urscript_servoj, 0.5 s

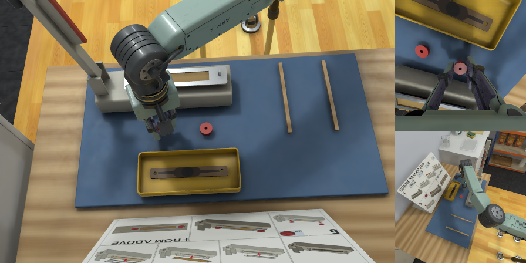R joints -5 109 97 71 70 90 -76, 753 -315 858, 0 0 -100, 19 -98 0, 26. Torso joints 556. Camera 1113 -260 1580, -42 2 -91, 16 98 -6
servoj([-0.0886, 1.9108, 1.6915, 1.2386, 1.2154, 1.5738, -1.3230])
rq_move(200)
set_torso([0.556])

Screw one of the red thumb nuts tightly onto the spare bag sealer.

servoj([-0.0791, 1.9418, 1.6717, 1.2044, 1.1937, 1.6157, -1.3081])
rq_move(216)
